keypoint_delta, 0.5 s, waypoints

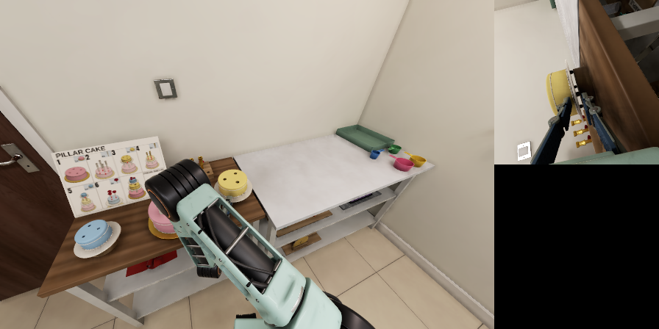R -84 600 505, 12 8 99, -1 100 -8, 26. Base. Camera 650, 0 60 80, 100 0 0

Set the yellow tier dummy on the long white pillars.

R501500502498526499499475503 B500500500
